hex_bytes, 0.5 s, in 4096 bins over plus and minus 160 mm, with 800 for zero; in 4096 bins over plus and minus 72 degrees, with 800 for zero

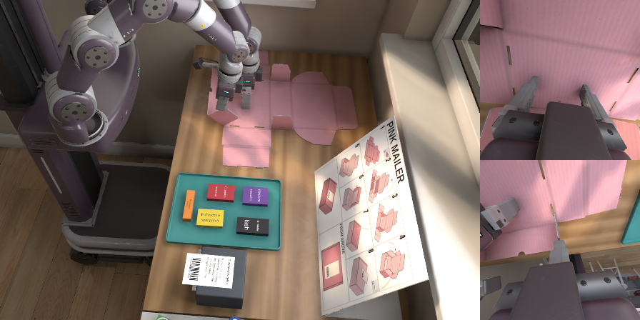R -24 925 898, -16 99 2, -6 1 -100, 0. L 58 1011 1031, 1 100 0, -6 0 -100, 85. Base. Camera 1766, 3 80 60, 100 -4 0

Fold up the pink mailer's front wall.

9D48098767FD7F7802FFA805800803800800800198800800800
